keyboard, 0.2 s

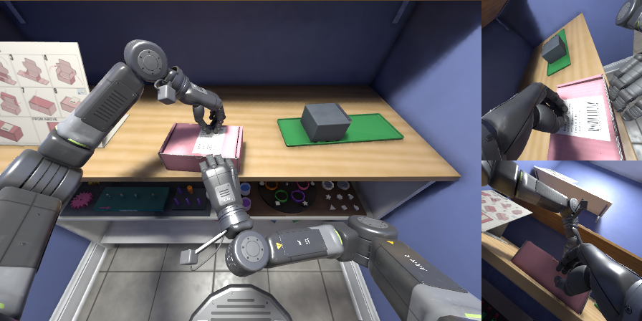R -86 367 282, -33 50 80, -19 -87 46, 10, tips 16 36 123, 21 60 125, 4 61 125, -12 61 121, -28 63 109. L -85 327 404, 0 100 1, -92 0 -38, 5, tips 14 -37 124, 21 -56 125, 3 -57 125, -12 -57 122, -27 -59 109. Base. Head 0 40. Camera 1266, 0 75 66, 100 0 0

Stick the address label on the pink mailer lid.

R> x10 thumb 0 5 -2 index 0 -4 -2 middle 0 -3 -1 L> a2 f1 s22 z5 thumb 1 1 0 middle 0 -1 0 ring 0 -1 0 little 0 -1 0
